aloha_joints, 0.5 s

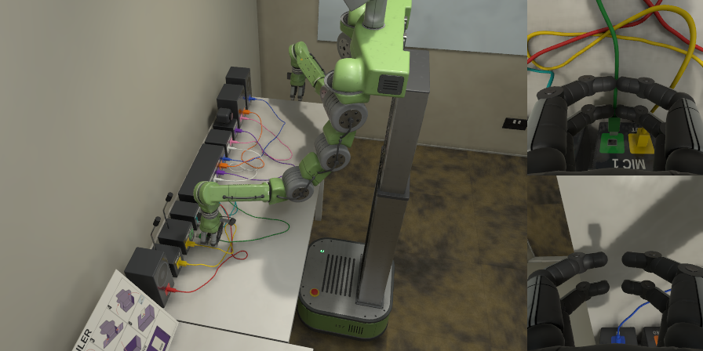R joints 50 -3 39 70 130 134 -10, 355 -521 925, 1 0 -100, -1 100 0, 14, tips 19 -15 131, 18 15 131, -18 15 131, -18 -15 131. L joints 23 10 18 72 139 122 26, 506 374 883, 5 0 -100, -1 100 0, 0, tips 18 8 132, 18 -7 132, -18 -8 131, -18 8 131. Torso joints 824. Base. Camera 17 1361 2249, 20 -69 -70, -97 -24 -4
[0.405, 0.183, 0.314, 1.260, 2.432, 2.123, 0.450, 0.00, 0.018, 0.008, 0.132, 0.018, -0.007, 0.132, -0.018, -0.008, 0.131, -0.018, 0.008, 0.131, 0.869, -0.058, 0.688, 1.221, 2.278, 2.338, -0.171, 0.11, 0.019, -0.015, 0.131, 0.018, 0.015, 0.131, -0.018, 0.015, 0.131, -0.018, -0.015, 0.131, 0.824, 0.000, 0.000, 0.000]

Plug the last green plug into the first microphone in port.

[0.388, 0.246, 0.292, 1.205, 2.443, 2.101, 0.488, 0.00, 0.018, 0.003, 0.128, 0.018, 0.001, 0.128, -0.018, -0.003, 0.128, -0.018, 0.003, 0.128, 0.869, -0.058, 0.689, 1.222, 2.278, 2.338, -0.172, 0.12, 0.019, -0.015, 0.130, 0.018, 0.015, 0.130, -0.018, 0.015, 0.130, -0.018, -0.015, 0.130, 0.824, 0.000, 0.000, 0.000]
